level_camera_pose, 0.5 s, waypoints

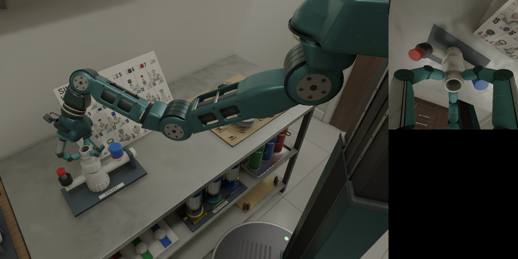R -345 615 563, 1 100 0, 77 -1 64, 36, tips 0 -27 137, 23 14 136, -21 12 134. Base. Camera 783, -1 68 73, 100 2 0
R414654391501600500577499564036t500500500i500500500m500500500 B500500500

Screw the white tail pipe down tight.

R414652391501600500595499531037t500503499m497501505 B500500501
